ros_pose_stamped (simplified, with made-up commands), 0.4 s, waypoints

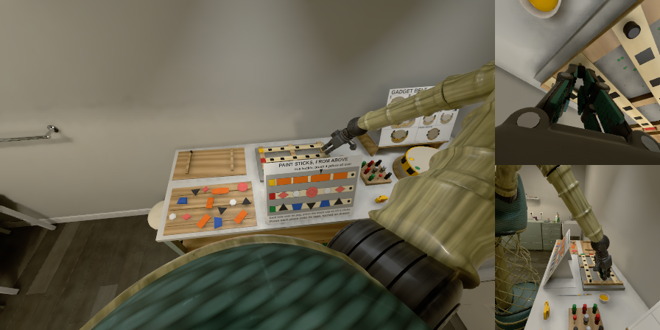R 560 -793 84, 37 6 -93, -15 99 1, 13. Base. Head -27 50. Camera 119 -78 821, 58 -27 -77, -45 -89 -2
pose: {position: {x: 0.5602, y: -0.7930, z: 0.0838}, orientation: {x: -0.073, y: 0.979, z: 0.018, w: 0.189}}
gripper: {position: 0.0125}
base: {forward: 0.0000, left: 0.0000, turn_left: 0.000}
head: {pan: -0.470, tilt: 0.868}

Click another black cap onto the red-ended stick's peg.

pose: {position: {x: 0.5625, y: -0.7917, z: 0.0834}, orientation: {x: -0.073, y: 0.979, z: 0.017, w: 0.189}}
gripper: {position: 0.0000}
base: {forward: 0.0000, left: 0.0001, turn_left: 0.000}
